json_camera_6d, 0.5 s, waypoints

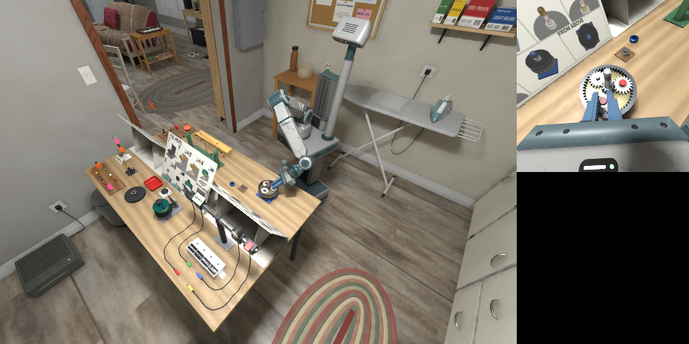R 85 77 1188, -71 56 42, -15 -71 69, 13. Base. Camera 1811, -1 -69 -72
{"arm": {"position": [0.085, 0.077, 1.188], "rotation": [-0.685, -0.425, -0.591, -0.154, -0.708, 0.689], "gripper": 0.013}, "base": [0.000, 0.000, 0.000]}

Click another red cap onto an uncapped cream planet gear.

{"arm": {"position": [0.085, 0.081, 1.191], "rotation": [-0.688, -0.422, -0.590, -0.155, -0.709, 0.688], "gripper": 0.000}, "base": [0.000, 0.000, 0.000]}
